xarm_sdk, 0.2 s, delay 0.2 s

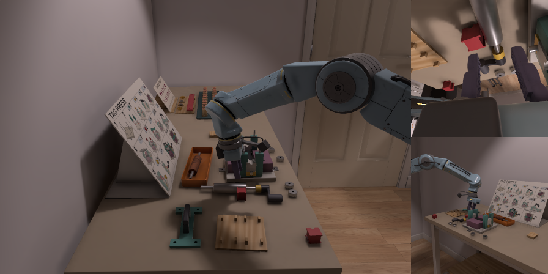R 704 110 74, -16 -12 -98, 69 -72 -2, 37. Base. Camera 127 605 529, 76 -51 -41, -57 -82 -3
arm.set_servo_cartesian([703.6, 109.5, 74.4, -178.9, 11.5, 43.9])
arm.set_gripper_position(432)
base.move(0.0, 0.0, 0.0)

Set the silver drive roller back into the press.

arm.set_servo_cartesian([703.9, 111.6, 52.7, -179.4, 11.9, 50.8])
